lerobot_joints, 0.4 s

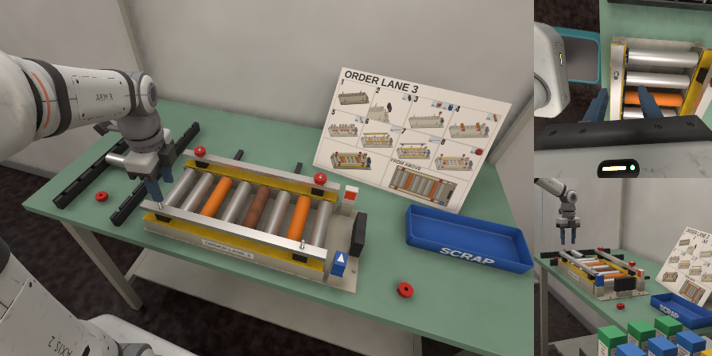R joints -22 -4 121 0 62 -81, 393 133 152, 0 0 -100, 98 21 0, 47. Torso joints 387. Base. Camera 68 -235 616, 66 25 -71, 36 -93 1
{"j1.pos": -21.6, "j2.pos": -3.6, "j3.pos": 121.1, "j4.pos": 0.3, "j5.pos": 62.5, "j6.pos": -80.7, "grip.pos": 42, "t1.pos": 387.1, "forward.pos": 0.0, "left.pos": 0.0, "turn_left.pos": 0.0}

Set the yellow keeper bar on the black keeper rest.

{"j1.pos": -6.2, "j2.pos": -7.3, "j3.pos": 124.8, "j4.pos": -0.2, "j5.pos": 62.5, "j6.pos": -90.3, "grip.pos": 42, "t1.pos": 387.1, "forward.pos": 0.0, "left.pos": 0.0, "turn_left.pos": 0.0}
